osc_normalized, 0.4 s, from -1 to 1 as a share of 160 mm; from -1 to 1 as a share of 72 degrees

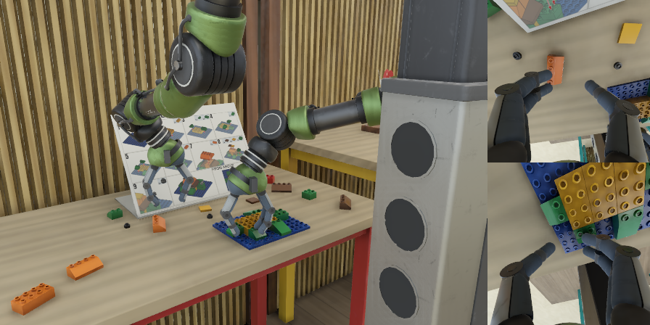R 334 129 40, -1 0 -100, -6 -100 0, 41, tips 0 -29 145, 12 27 145, -12 29 147. L 513 271 77, 0 0 -100, -15 -99 0, 49, tips 0 34 146, 12 -33 147, -12 -32 147. Base. Camera -451 475 438, 88 -38 -27, -40 -92 -1

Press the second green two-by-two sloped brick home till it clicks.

[0.004, 0.008, 0.026, 0.000, -0.004, -0.003, 0.34, 0.000, 0.000, 0.000, 0.000, 0.007, 0.005, 0.000, 0.000, 0.000, 0.000, -0.002, 0.001, 0.000, 0.000, 0.000, 0.21, 0.000, 0.000, 0.000, 0.000, 0.000, 0.000, 0.000, 0.000, 0.000, 0.000, 0.000, 0.000]
